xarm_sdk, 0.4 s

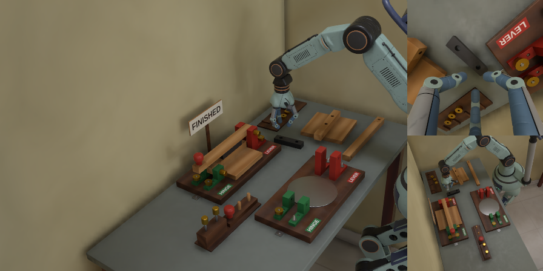R 499 -124 86, 0 1 -100, 100 3 0, 35, tips 0 -26 146, 22 13 146, -22 13 146. Base. Camera 65 1613 1150, 35 -78 -52, -93 -36 -9
arm.set_servo_cartesian([498.5, -124.0, 86.0, 180.0, -0.3, 92.0])
arm.set_gripper_position(211)
arm.move_thumb(0.0, -25.5, 146.1)
arm.move_index(22.2, 12.9, 146.1)
arm.move_middle(-21.9, 13.5, 146.5)
base.move(0.0, 0.0, 0.0)

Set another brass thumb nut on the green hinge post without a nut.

arm.set_servo_cartesian([521.0, -227.8, 74.8, 180.0, -0.3, 91.5])
arm.set_gripper_position(212)
arm.move_thumb(0.0, -25.2, 146.2)
arm.move_index(22.2, 13.0, 146.1)
arm.move_middle(-22.1, 13.5, 146.4)
base.move(-0.1, -0.1, 0.0)
